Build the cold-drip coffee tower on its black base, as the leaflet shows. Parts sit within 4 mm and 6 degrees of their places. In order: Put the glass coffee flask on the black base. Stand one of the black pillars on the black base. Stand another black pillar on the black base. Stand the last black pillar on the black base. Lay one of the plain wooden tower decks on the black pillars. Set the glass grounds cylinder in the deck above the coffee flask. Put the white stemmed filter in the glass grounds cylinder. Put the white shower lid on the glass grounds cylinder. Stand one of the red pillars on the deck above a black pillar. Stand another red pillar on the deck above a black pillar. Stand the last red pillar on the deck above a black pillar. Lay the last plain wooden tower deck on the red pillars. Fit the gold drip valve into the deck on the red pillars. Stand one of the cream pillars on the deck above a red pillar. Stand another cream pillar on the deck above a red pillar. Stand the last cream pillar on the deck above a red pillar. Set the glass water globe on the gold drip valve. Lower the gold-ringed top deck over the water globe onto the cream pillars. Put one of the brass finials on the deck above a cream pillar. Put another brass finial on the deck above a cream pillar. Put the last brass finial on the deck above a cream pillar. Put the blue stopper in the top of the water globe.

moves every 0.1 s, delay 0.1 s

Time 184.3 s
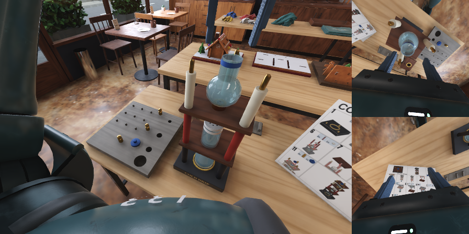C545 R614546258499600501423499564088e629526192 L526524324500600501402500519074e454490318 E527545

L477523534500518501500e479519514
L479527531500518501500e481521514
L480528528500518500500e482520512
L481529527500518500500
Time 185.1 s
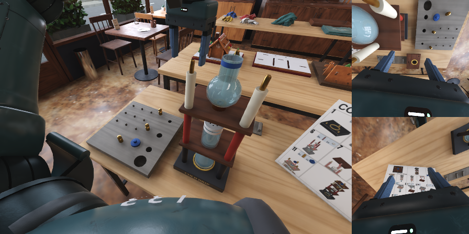C545 R614546258499600501423499564088e629526192 L509545349500600500424500565080e439506328 E527545

L483537525500518500500e487520505
L482539526500517500500e488518504
L482540526501517500500
L482542525501516500500
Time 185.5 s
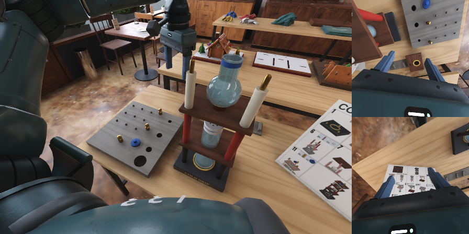C545 R614546258499600501423499564088e629526192 L501561360500600500444500583080e433515330 E527545

L483544524500515500500
L484545523500513500500
L485546522500511501500e498518503
L486546521500509501500e500518503
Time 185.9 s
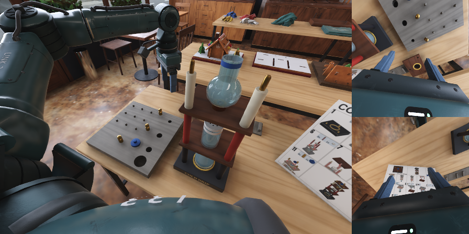C545 R614547258499600501423499564088e629526192 L494580371501600500463500593080e429525332 E527545

L487546519500507500500e502519504
L488547517501506500500e501520503
L491540513501504500500e502516502
L494530509500503500500
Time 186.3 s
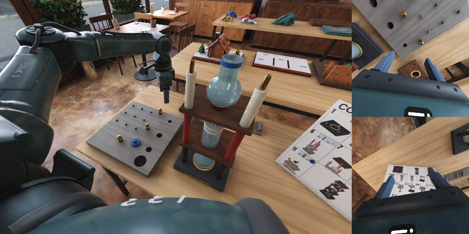C545 R614546258499600501423499564088e629526192 L488600379500600500474500597080e430533333 E527545

L497516505
hold
L500500500
hold
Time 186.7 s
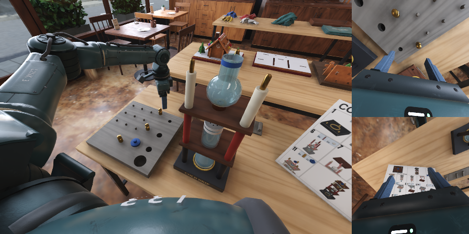C545 R614546258499600501423499564088e629526192 L487608382500600500477500597080e431536334 E527545

hold
B499503494
B496508480
B492516463
B489522449
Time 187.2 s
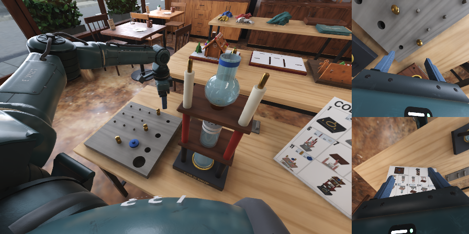C545 R614546258499600501423499564088e630526194 L487608382500600500477500597080e430536333 E527545

B487527439
B487530432
B486531430
B487529432
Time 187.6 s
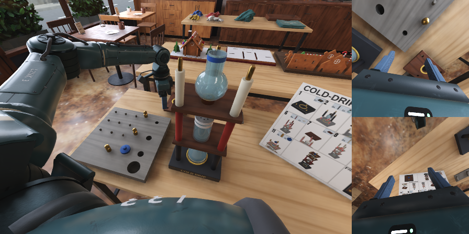C545 R614546258499600501423498564088e631526196 L487608382500600500477500597080e430536332 E527545

B488526439
B490522449
B492516463
B496509479
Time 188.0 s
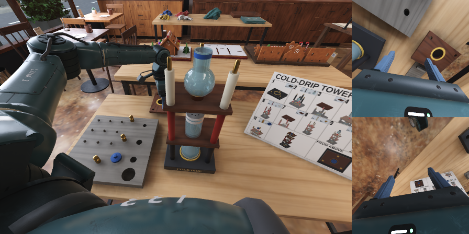C545 R614546258499600501423499564088e630526194 L487608382500600500477500597080e431536333 E527545

hold
hold
hold
hold
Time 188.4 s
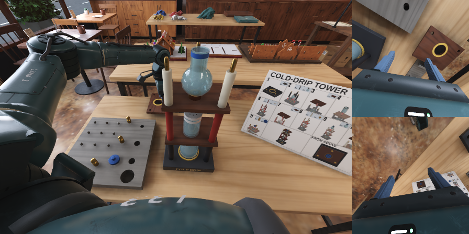C545 R614546258499600501423499564088e629526192 L487608382500600500477500597080e431536334 E527545

hold
hold
L497506505500502500500
L493513511500505500500
L489523517500509500500
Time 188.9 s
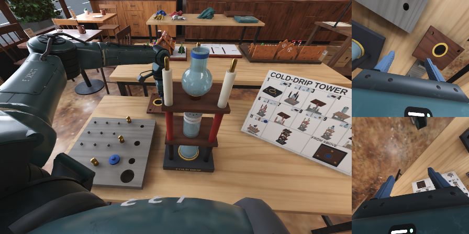C545 R614546258499600501423499564088e629526192 L486608383500600500478500597080e431537334 E527545

L487528521500513500500
L485531523500515500500
L486530522500515500500
L488524519500511500500
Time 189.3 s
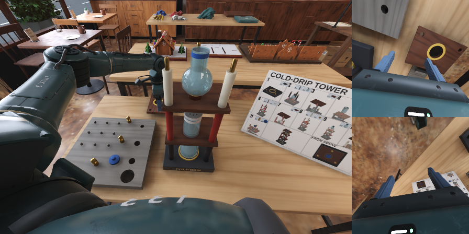C545 R614546258499600501423499564088e629526192 L481620391500600499495501600080e435544335 E527545

L491516514501507500500
L495508508
hold
hold
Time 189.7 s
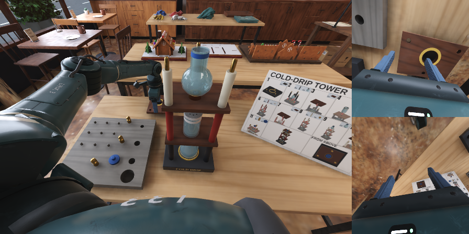C545 R614546258499600501423499564088e629526192 L477627397500600500506500600080e440549336 E527545

hold
L500500500
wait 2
L499504500
L498509501
L498511501499499500500
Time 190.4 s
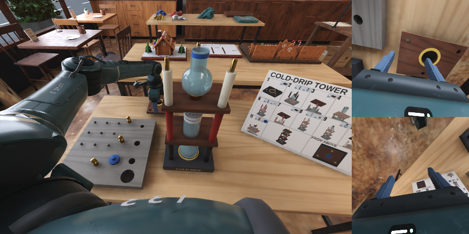C545 R614546258499600501423499564088e629526192 L477628397500600500506500600080e440550336 E527545

L499511500
L500511500
L500510500
L501506500
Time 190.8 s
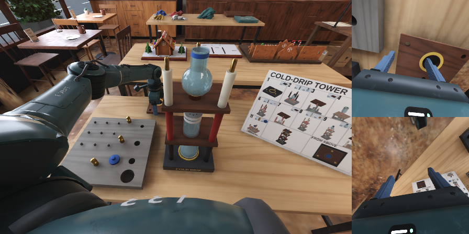C545 R614546258499600501423499564088e629526192 L476633397500600499505501600080e442553336 E527545

L500502500
hold
L500500500500500500477
hold
L500500500
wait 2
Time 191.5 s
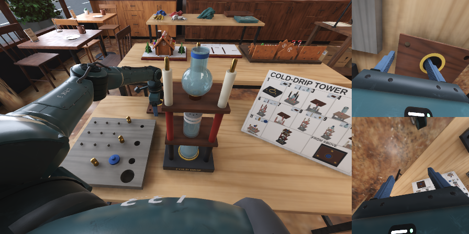C545 R614546258499600501423499564088e629526192 L476634397500600499505501600080e443554335 E527545

hold
hold
hold
L500499500
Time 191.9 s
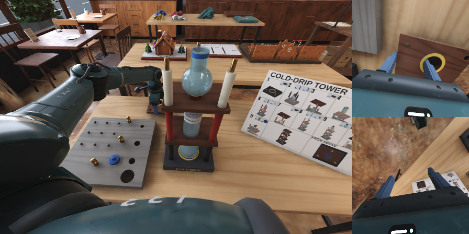C545 R614546258499600501423499564088e629526192 L476634397500600499505501600065e443554335 E527545

L500494500
L500490500e497491501
L500491500501500500500
L500495501
